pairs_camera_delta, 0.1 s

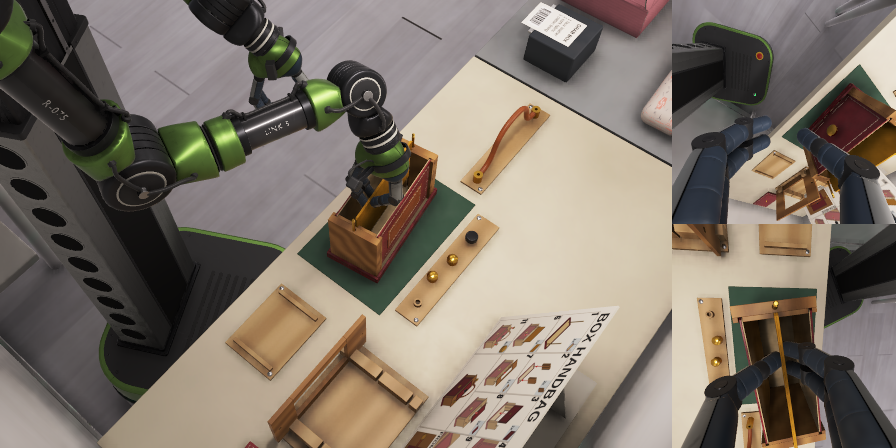R 60 -45 1291, -12 53 84, -82 -53 21, 0, tips 0 -9 144, 12 5 146, -12 6 146. L -90 -202 1349, 11 66 74, 99 0 -15, 28, tips 0 23 145, 12 -22 146, -12 -22 146. Base. Camera 2039, -4 -50 -86

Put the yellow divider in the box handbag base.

R: position x=+1 y=+15 z=+26 rotation rx=+0.1 ry=+0.2 rz=-0.1 thumb thumb_x=+0 thumb_y=+21 thumb_z=-11 index index_x=+0 index_y=-23 index_z=-13 middle middle_x=+0 middle_y=-18 middle_z=-10 | L: position x=+0 y=+0 z=+0 grip=+1 thumb thumb_x=+0 thumb_y=-1 thumb_z=+0 index index_x=+0 index_y=+0 index_z=+0 middle middle_x=+0 middle_y=+0 middle_z=+0
